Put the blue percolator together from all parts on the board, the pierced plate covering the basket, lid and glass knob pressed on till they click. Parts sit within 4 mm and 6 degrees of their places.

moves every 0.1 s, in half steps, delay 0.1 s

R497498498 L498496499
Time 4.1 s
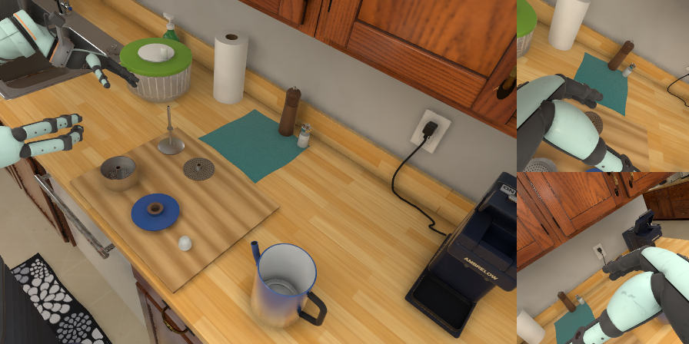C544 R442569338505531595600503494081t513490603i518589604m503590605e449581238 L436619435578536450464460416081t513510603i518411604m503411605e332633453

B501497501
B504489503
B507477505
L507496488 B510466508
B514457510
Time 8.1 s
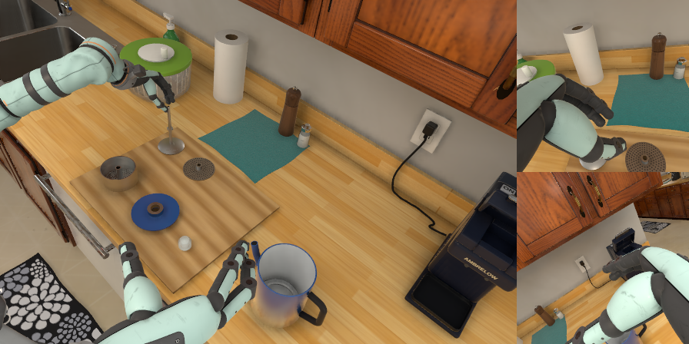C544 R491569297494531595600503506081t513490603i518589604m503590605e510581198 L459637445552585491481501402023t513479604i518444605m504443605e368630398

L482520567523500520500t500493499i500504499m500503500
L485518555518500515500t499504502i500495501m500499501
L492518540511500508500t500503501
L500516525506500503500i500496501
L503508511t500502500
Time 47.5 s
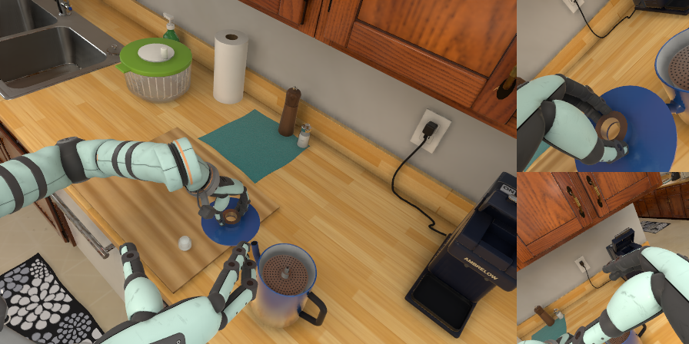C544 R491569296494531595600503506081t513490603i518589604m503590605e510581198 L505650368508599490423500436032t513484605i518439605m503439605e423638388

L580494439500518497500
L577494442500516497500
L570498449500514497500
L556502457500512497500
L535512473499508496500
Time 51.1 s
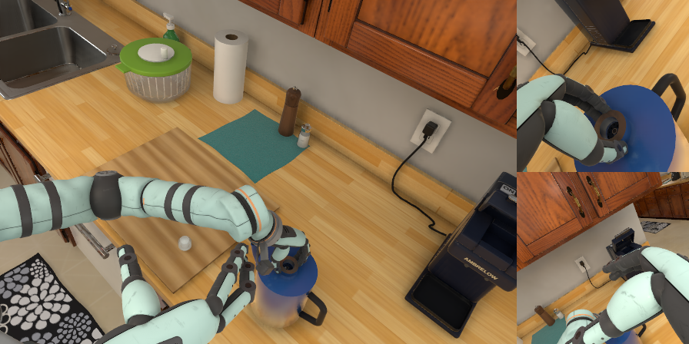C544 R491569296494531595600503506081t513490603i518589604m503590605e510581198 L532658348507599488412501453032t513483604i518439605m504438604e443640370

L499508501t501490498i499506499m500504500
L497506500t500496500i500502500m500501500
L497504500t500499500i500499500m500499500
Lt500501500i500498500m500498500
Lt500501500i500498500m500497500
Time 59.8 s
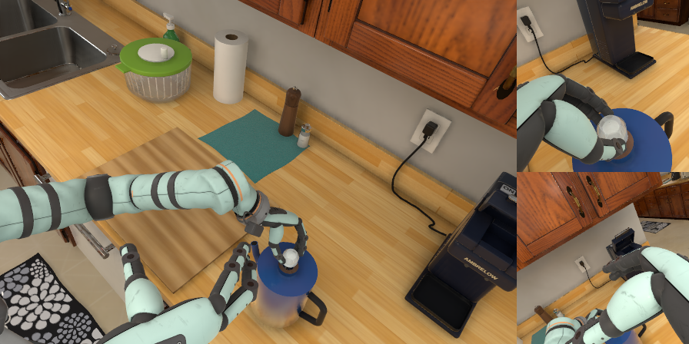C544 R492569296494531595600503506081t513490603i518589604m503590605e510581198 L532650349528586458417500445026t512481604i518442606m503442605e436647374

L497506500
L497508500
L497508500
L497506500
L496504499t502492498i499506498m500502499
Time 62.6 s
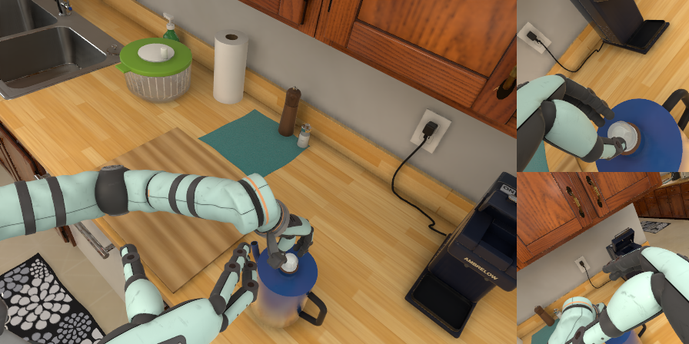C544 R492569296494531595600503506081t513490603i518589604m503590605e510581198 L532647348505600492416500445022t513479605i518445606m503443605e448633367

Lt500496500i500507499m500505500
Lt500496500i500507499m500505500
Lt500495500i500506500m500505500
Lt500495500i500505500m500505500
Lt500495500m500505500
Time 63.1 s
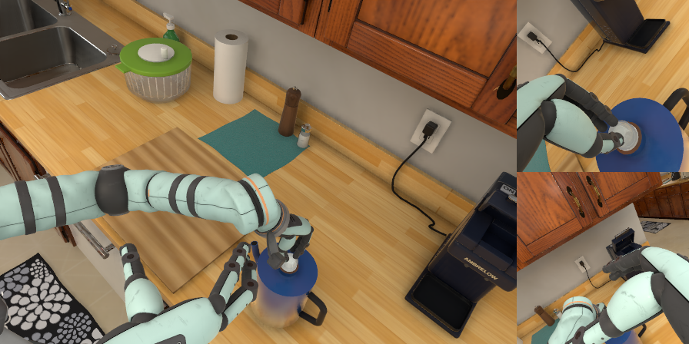C544 R492569296494531595600503506081t513490603i518589604m503590605e510581198 L532647348505600492416500445008t513473605i518455606m503451605e448633367

L497498500t500495500m500505500
L497502500t500495500m500505500
L499506501t500495500
L499508501t500495498i499503499m500502499
L497510500t501487495i499509497m501504498
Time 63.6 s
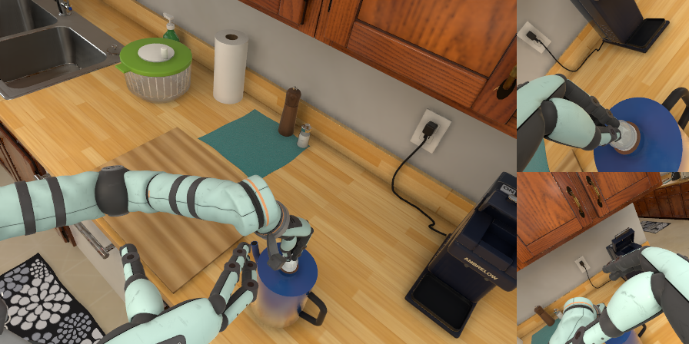C544 R492569296494531595600503506081t513490603i518589604m503590605e510581198 L532648348505600492416500445000t513467605i518458606m503458605e448633367

L496512499t502478490i498515493m501506497
L497516500t503474487i497518491m501507496
L499520501i497517491
L499522501t504477488
L499522501
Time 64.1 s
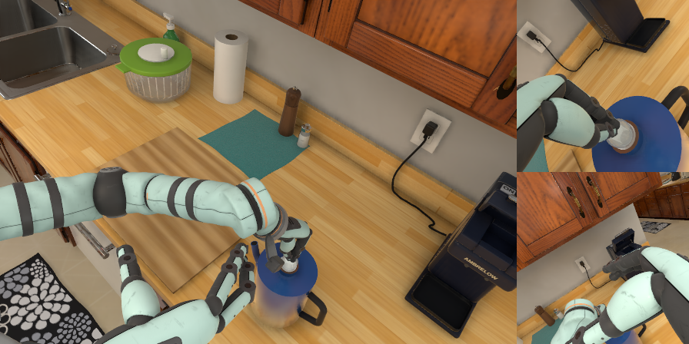C544 R491569296494531595600503506081t513490603i518589604m503590605e510581198 L532649348506600492417501445000t512462603i518459605m506461603e447634367

L500520500
L500512500
L499506501
L499498501
L497490500
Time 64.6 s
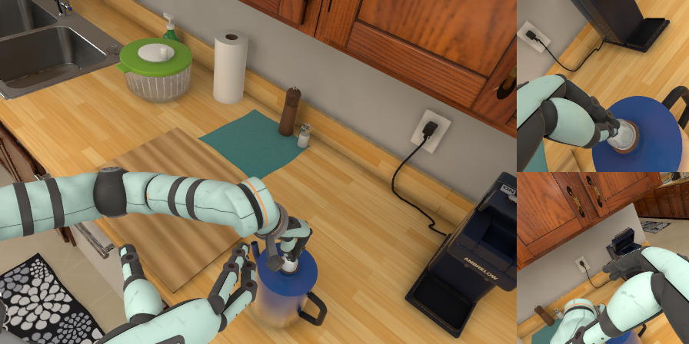C544 R491569296494531595600503506081t513490603i518589604m503590605e510581198 L532649348505600492416500445000t513462603i518460605m506461603e447634367

L496482499
L496480499
hold
hold
L497496500
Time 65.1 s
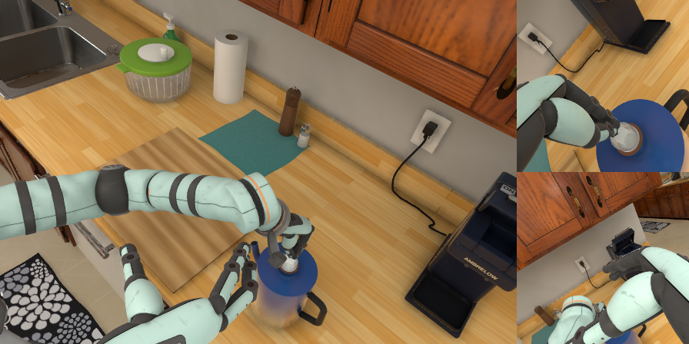C544 R491569296494531595600503506081t513490603i518589604m503590605e510581198 L532647348505600492416500445000t513462603i518459605m506461603e448632367

hold
L494490503t503479490i497515493m498504498
L486470506496498496500t500499499i500497501m497490503
L472454511489498492500t499531503i501470503m499468506
L455458523477500486500t498548500i502457500m499451503
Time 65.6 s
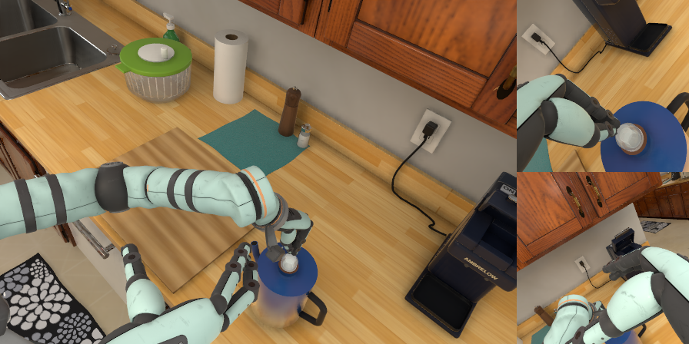C544 R492569296494531595600503506081t513490603i518589604m503590605e510581198 L531642348507599490417500444000t512462603i519457606m504457605e447632368

L442468530470502482500t500545499i500459498m500461500
L437472533469500480500i499474496
L439474530470500482500i498486496m500491497
L446476526473500482500
L455480520477500486500
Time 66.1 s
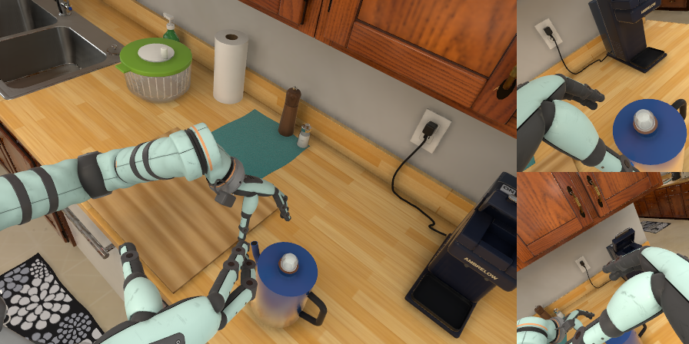C544 R491569296494531595600503506081t513490603i518589604m503590605e510581198 L516634355524591465417500445081t512510603i518413605m503411606e433638381

L466484514482500490500t501500500i500498499
L477488511487500493500
L489494506
Li500497499
hold
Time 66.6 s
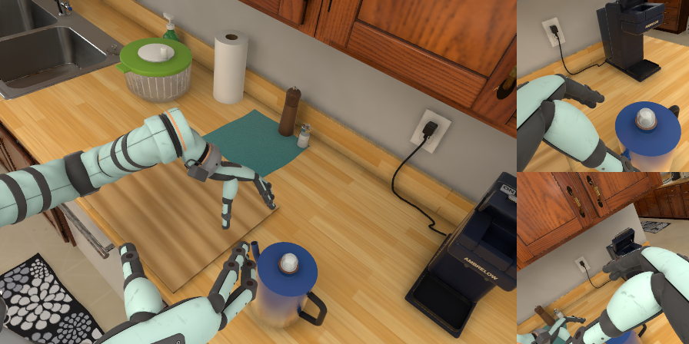C544 R491569296494531595600503506081t513490603i518589604m503590605e510581198 L510631358530584455417500445081t513510603i518414605m503410605e425643386

hold
hold
hold
hold
L497498497
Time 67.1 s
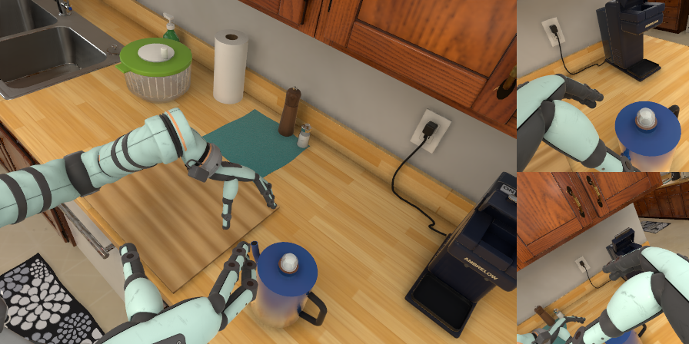C544 R491569296494531595600503506081t513490603i518589604m503590605e510581198 L510632358530584455417500445081t513510603i518412604m503410605e425643386

hold
hold
hold
hold
hold
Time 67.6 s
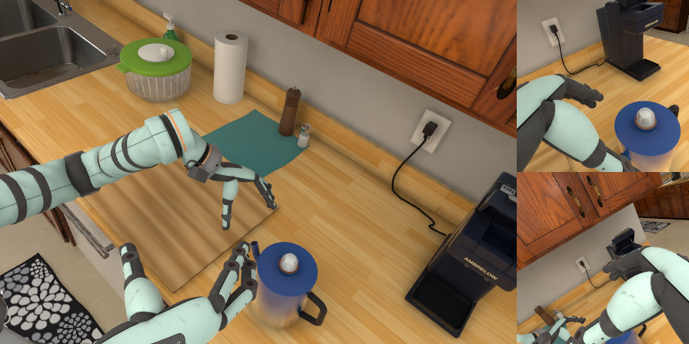C544 R491569296494531595600503506081t513490603i518589604m503590605e510581198 L510632358530584455417500445081t513510603i518412604m503410605e425643385

done
